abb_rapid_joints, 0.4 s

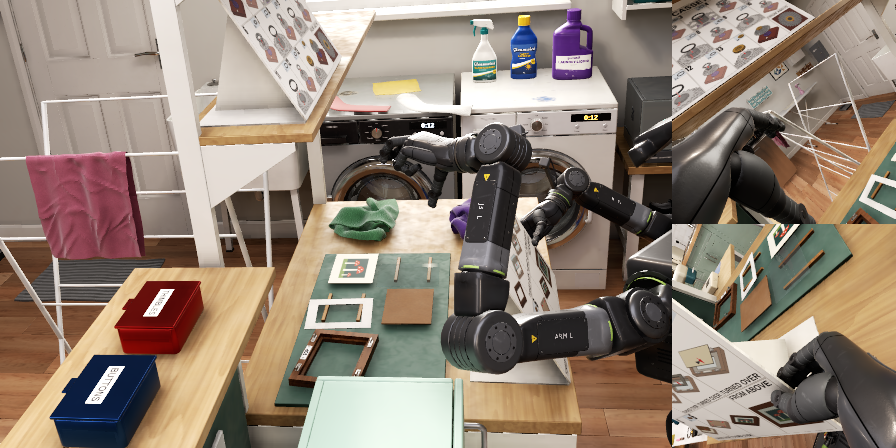R joints 60 35 -33 95 -71 78 -120, 476 -56 100, -61 78 -15, 73 47 -50, 0, tips 15 40 124, 21 53 125, 4 53 126, -12 56 121, -28 56 109. L joints 147 73 -70 111 75 -93 38, 419 385 426, 58 8 -81, -80 -12 -59, 96, tips 15 12 123, 24 -105 124, 6 -106 125, -10 -40 66, -21 -39 60. Torso joints 176. Base. Camera -524 1303 975, 71 -56 -43, -65 -76 -9
T_ROB_R: MoveAbsJ [59.9,35.0,-32.9,94.9,-71.2,78.0,-120.1], vmax, fine, tool0;
T_ROB_R: g_MoveTo 0.0;
T_ROB_R: Set_thumb [15.1,40.0,124.2];
T_ROB_R: Set_index [20.5,53.1,125.0];
T_ROB_R: Set_middle [4.4,53.4,125.8];
T_ROB_R: Set_ring [-12.4,55.9,120.8];
T_ROB_R: Set_little [-27.6,55.5,109.4];
T_ROB_L: MoveAbsJ [147.2,73.4,-70.1,110.5,75.3,-92.6,38.4], vmax, fine, tool0;
T_ROB_L: g_MoveTo 96.0;
T_ROB_L: Set_thumb [15.0,12.3,123.0];
T_ROB_L: Set_index [23.7,-105.4,124.3];
T_ROB_L: Set_middle [5.9,-106.1,125.3];
T_ROB_L: Set_ring [-10.2,-40.2,65.9];
T_ROB_L: Set_little [-21.4,-39.0,59.7];
Set_torso [176.1];
Set_base [0.0,0.0,0.0];

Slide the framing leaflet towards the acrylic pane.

T_ROB_R: MoveAbsJ [61.6,36.3,-31.3,87.8,-68.5,82.7,-125.5], vmax, fine, tool0;
T_ROB_R: g_MoveTo 0.2;
T_ROB_R: Set_thumb [16.3,53.1,119.4];
T_ROB_R: Set_index [20.1,46.2,122.2];
T_ROB_R: Set_middle [4.7,47.5,123.0];
T_ROB_R: Set_ring [-12.4,56.4,120.9];
T_ROB_R: Set_little [-27.5,55.1,109.3];
T_ROB_L: MoveAbsJ [147.2,73.5,-70.1,110.6,75.3,-92.7,38.4], vmax, fine, tool0;
T_ROB_L: Set_thumb [15.0,11.9,123.1];
T_ROB_L: Set_middle [5.5,-106.2,125.3];
T_ROB_L: Set_ring [-10.2,-39.9,65.9];
T_ROB_L: Set_little [-21.1,-38.8,59.6];
Set_base [0.0,-0.2,0.0];
